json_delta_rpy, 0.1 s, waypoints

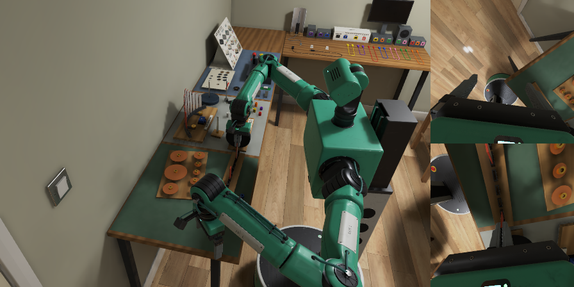R 438 -226 117, 0 0 -100, 99 -15 0, 3. L 499 456 284, 0 0 -100, 55 -84 0, 110. Base. Camera 424 1045 1116, 8 -78 -62, -99 -10 1

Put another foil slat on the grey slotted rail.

{"right": {"position": {"x": 19.4, "y": -4.7, "z": 19.5}, "rotation": {"roll": 0.0, "pitch": 0.0, "yaw": -0.6}, "grip": 0.00}, "left": {"position": {"x": 0.0, "y": 0.1, "z": -0.1}, "rotation": {"roll": 0.0, "pitch": 0.3, "yaw": -0.4}}, "base": {"forward": 0.0, "left": 0.5, "turn_left": 0.0}}
